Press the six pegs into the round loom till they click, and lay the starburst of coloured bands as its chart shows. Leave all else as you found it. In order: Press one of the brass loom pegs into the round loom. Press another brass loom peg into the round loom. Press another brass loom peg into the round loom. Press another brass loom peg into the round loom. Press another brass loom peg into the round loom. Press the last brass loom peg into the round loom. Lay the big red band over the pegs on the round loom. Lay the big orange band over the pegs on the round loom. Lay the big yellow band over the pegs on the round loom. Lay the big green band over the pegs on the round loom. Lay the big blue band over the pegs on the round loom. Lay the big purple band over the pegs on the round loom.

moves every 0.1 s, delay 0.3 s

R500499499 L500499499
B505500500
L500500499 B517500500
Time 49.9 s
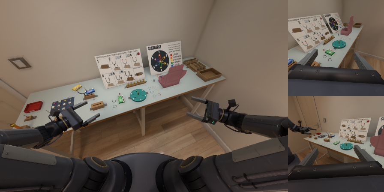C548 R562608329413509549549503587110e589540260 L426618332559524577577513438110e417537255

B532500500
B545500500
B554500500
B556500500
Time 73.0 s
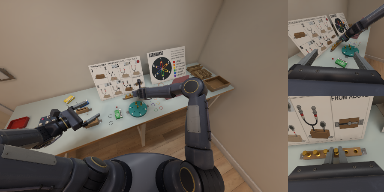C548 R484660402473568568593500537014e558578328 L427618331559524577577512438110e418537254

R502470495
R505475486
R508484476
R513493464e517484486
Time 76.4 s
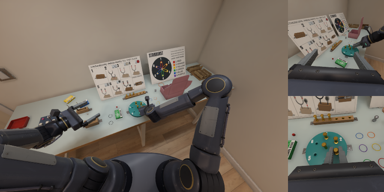C548 R498659363472566570593500537014e573569320 L427618332559524577577512438110e418537255

R500498499498500499508
hold
R500496499500500500500
R500490499
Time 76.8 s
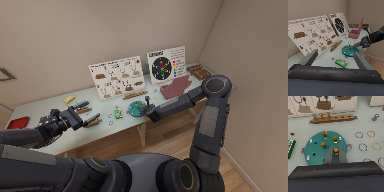C548 R498660362472567569593500537014e573569320 L427618332559524577577512438110e418537254

R500485499
R500483499
R500484499
R500490499
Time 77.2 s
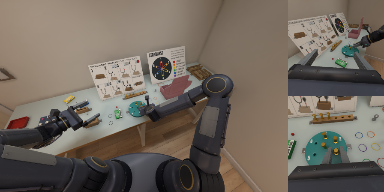C548 R498658362473568568593500537022e573567318 L427618331559524577577512438110e418537254

hold
R501499500
R501499500500500500478
hold
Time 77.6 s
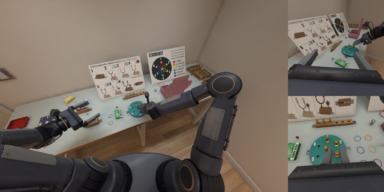C548 R498652362473568568593500537022e573562314 L427618331559524577577512438110e418537254

hold
hold
hold
hold
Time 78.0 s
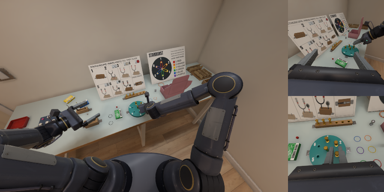C548 R498652362473568568593500537006e573561314 L427618331559524577577512438110e418537254

R501500499
R501503499
R501506499
R500508499
R500508499
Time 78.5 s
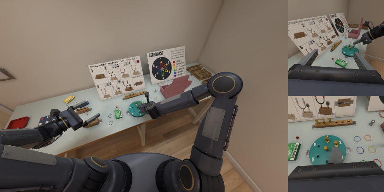C548 R498652362473568568593500537000e573561314 L427618331559524577577512438110e418537254

R501507499
R502507499
R502509498
R502512498
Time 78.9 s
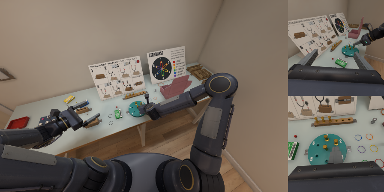C548 R498655363473568568593500537000e573564316 L427618331559524577577512438110e418537254

hold
hold
R502506498
R501500498497500499522
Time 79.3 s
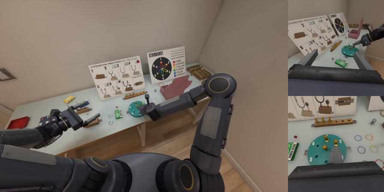C548 R498656363472566570593500537000e573565318 L427618332559524577577512438110e418537255

R499493499
R497486502
R493486510499500500500
R488492520
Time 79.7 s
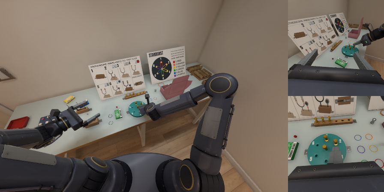C548 R498655362472567569593500537000e573564316 L427618332559524577577512438110e418537254

R482497530
R478499537
R476499541
R476499541500500500500
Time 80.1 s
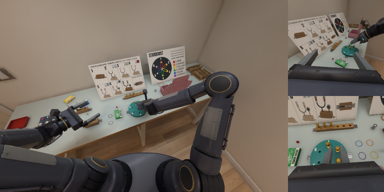C548 R494651369473568568593500537022e571562315 L427618331559524577577512438110e418537254

R478500538e479517515
R481500532500500500500e483516513
R487499524
R492499515
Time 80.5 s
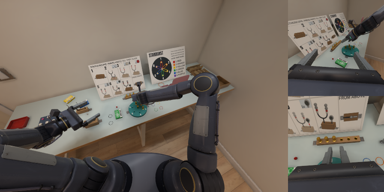C548 R484651387473568568593500537022e561567321 L427618331559524577577512438110e418537254

R496499507
hold
hold
hold
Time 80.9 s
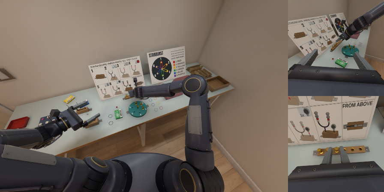C548 R478651396473569567593500537022e555572325 L427618331559524577577512438110e418537254

R500505503
R499511506
R498513506
R498512505
R499510502
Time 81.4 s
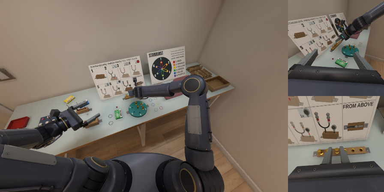C548 R478652397473569568593500537022e554573326 L427618331559524577577512438110e418537254

R500509500
R501505500
hold
hold
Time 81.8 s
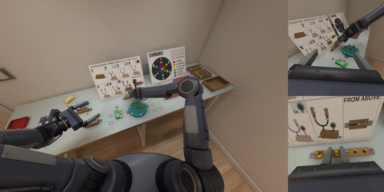C548 R477658399473569567593500537022e553578328 L427618331559524577577512438110e418537254

R501500499500500500478
hold
R501499499
hold
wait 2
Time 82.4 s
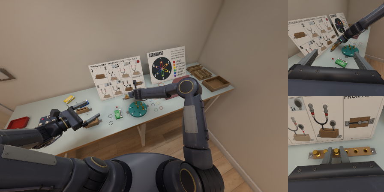C548 R477660400473569567593500537022e552579329 L427618331559524577577512438110e418537254

R501498499
R501492499
R501485499
R501476498
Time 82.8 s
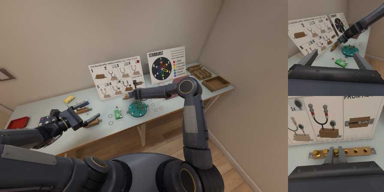C548 R477659400473569567593500537014e552579329 L427618331559524577577512438110e418537254

R501471496
R503475489
R507482480
R511490469
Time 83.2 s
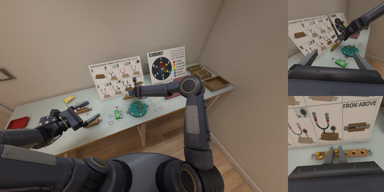C548 R477652399473569568593500537014e553575327 L427618331559524577577512438110e418537254

R514496460
R516499453
R517500451
R517500450
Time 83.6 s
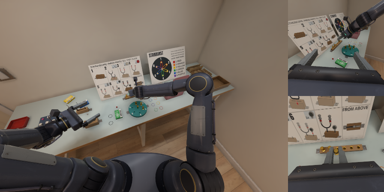C548 R480646389473568568593500537014e557567322 L427618331559524577577512438110e418537254

R517500450
R515501455e511490489
R513503461e509495493
R509511473
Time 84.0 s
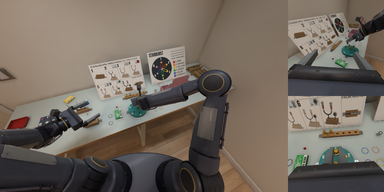C548 R487646369473568568593500537014e563560315 L427618331559524577577512438110e418537254

R505518484
R503520492
R502517497
R501510499
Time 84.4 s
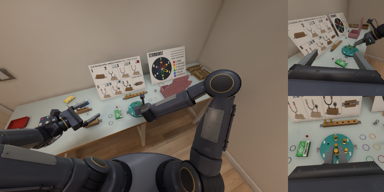C548 R491649355473568568593500537014e567557312 L427618331559524577577512438110e417537255

hold
hold
hold
hold
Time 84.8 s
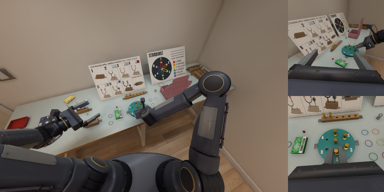C548 R492655354473569568593500537014e565562317 L427618331559524577577512438110e418537254

R500502500
R500505500
R500506500
R501505499
R501505499
R502507499
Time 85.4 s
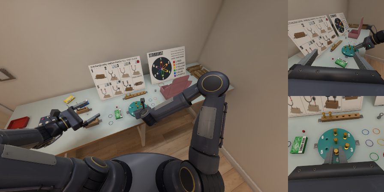C548 R491656354473569567593500537014e565563318 L427618331559524577577512438110e418537254

R502509499
R503510499
R503512498
R503514498
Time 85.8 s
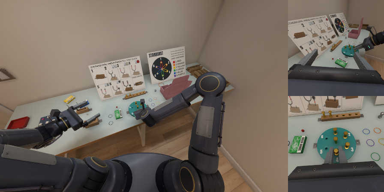C548 R491658354473568568593500537014e565565319 L427618332559524577577512438110e417537255

hold
hold
hold
R501505499
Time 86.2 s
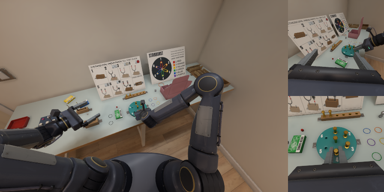C548 R491659354472567569593500537014e565567321 L427618332559524577577512438110e417537255

R501501499497500499510
R500500499498500499508
hold
hold
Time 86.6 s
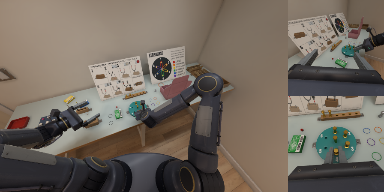C548 R492659354472567569593500537014e564567321 L427618332559524577577512438110e417537255

hold
hold
hold
hold
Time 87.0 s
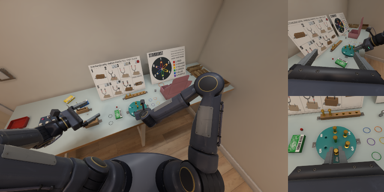C548 R492659354473569568593500537014e564566320 L427618332559524577577512438110e418537254

R501498499
R501490498
R501481498
R499479503
R495483511
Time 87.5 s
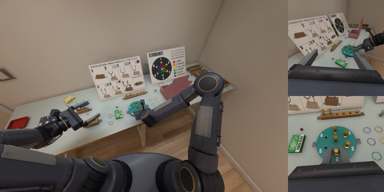C548 R491659354473569567593500537022e564566320 L427618331559524577577512438110e418537254

R489490522
R484496531
R480499538
R478500541501500501500
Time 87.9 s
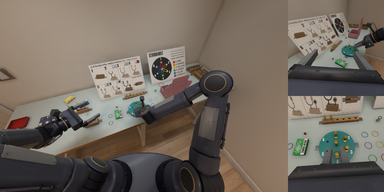C548 R490652356473569567593500537022e565560315 L427618331559524577577512438110e418537255

R477500543
R478500543
R480499539
R483499533
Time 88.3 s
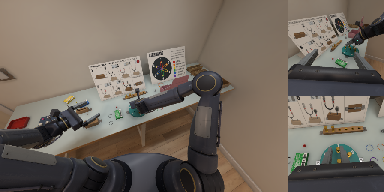C548 R482651371473569568593500537022e559564319 L427618331559524577577512438110e418537254

R487499525
R492499516
R496499508
R499499502501500500500
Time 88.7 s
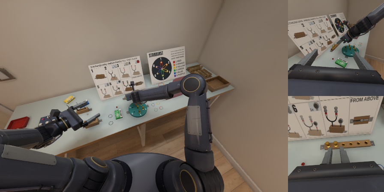C548 R473652389473568568593500537022e551570324 L427618331559524577577512438110e418537254

hold
hold
R500505503
R499510506
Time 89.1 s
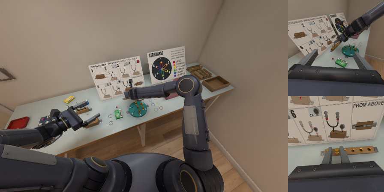C548 R471652393473568568593500537022e549573326 L427618331559524577577512438110e418537254

R498513507
R499512505
R500511502
R500510500
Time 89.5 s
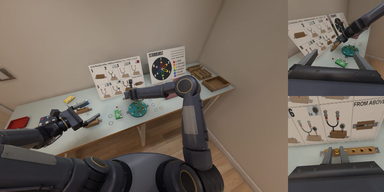C548 R470654395473568568593500537022e548575327 L427618331559524577577512438110e418537254

hold
hold
R501499499
R501499499500500500478
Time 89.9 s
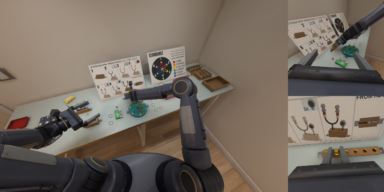C548 R470659396473568568593500537022e546578328 L427618331559524577577512438110e418537254

hold
R501499499
hold
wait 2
R501495499
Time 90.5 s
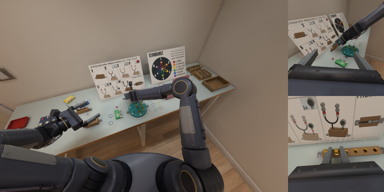C548 R470660397473568568593500537016e546579328 L427618331559524577577512438110e418537254

R501488499
R502482496
R503479490
R506483479
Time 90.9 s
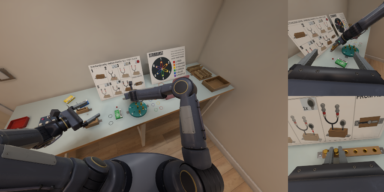C548 R470658396473568568593500537014e546578328 L427618331559524577577512438110e418537254

R510490467
R513496458
R515499451e515486490
R515500448
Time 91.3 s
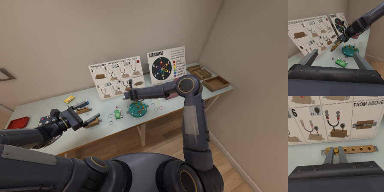C548 R471651390473568568593500537014e549572325 L427618331559524577577512438110e418537254

R515500450
R513501455
R511502462
R508506472
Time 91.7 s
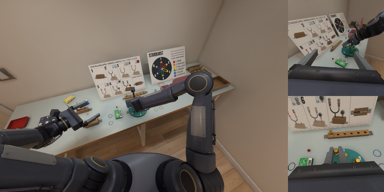C548 R477651370473568568593500537014e555565321 L427618331559524577577512438110e418537254

R505511485
R503511493
hold
R501501499
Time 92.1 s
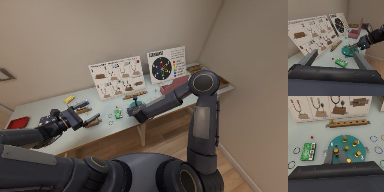C548 R481653356473568568593500537014e556562318 L427618331559524577577512438110e418537254

hold
hold
R500502499
R500505499
R500506499
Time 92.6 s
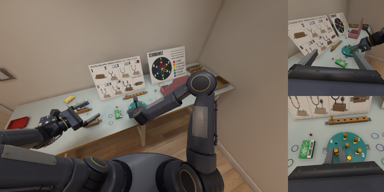C548 R481655355473568568593500537014e556563319 L427618331559524577577512438110e418537254

R501505499
R502505499
R502507499
R503508499
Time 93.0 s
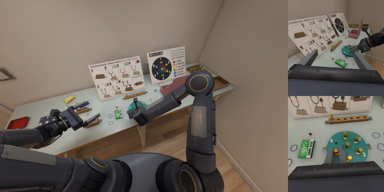C548 R481657355473568568593500537014e555565320 L427618331559524577577512438110e418537254

R503510499
R503511500
R503511500
R503511499
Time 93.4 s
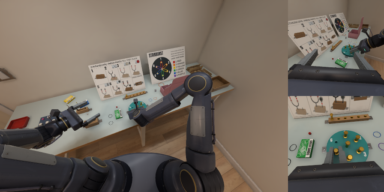C548 R481658355472567569593500538014e555566322 L427618332559524577577512438110e418537255

hold
hold
hold
R501505499
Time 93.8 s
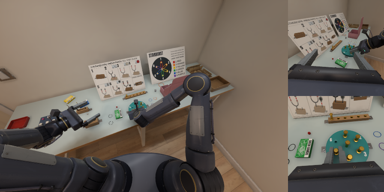C548 R481659356472566570593500537014e554568323 L427618332559524577577512438110e417537255

R501501499497500499510
R500500499498500500508
hold
hold
hold
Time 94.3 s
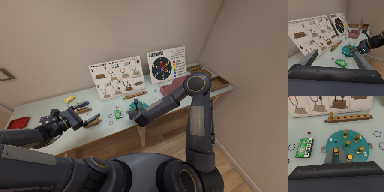C548 R481659355472567569593500538014e555567322 L427618332559524577577512438110e418537255

hold
R501497498
R502489498
R501480499
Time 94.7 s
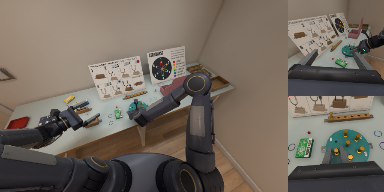C548 R481660355472568568593500537022e555567322 L427618331559524577577512438110e418537254

R497479506
R493484514501500500500
R487491527
R482497537
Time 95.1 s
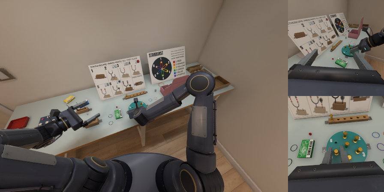C548 R481655355472568568593500537022e556564319 L427618331559524577577512438110e418537254

R478500545501500501500
R477500546
R478500545
R481499539501500500500
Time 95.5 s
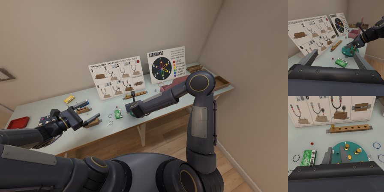C548 R475651366473567569593500537022e553564320 L427618331559524577577512438110e418537254

R486499529
R491499519
R496499509501500501500
hold
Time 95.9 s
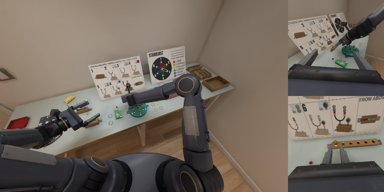C548 R466651385472567569593500537022e546571324 L427618331559524577577512438110e418537254

hold
R499505503
R498510507
R498513507
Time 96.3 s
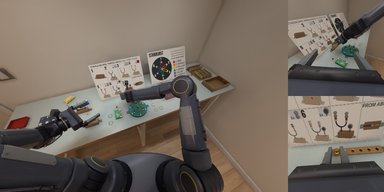C548 R463651390472566570593500537022e544573326 L427618331559524577577512438110e418537254

R499512504
R500511502
R501510501
R501505500
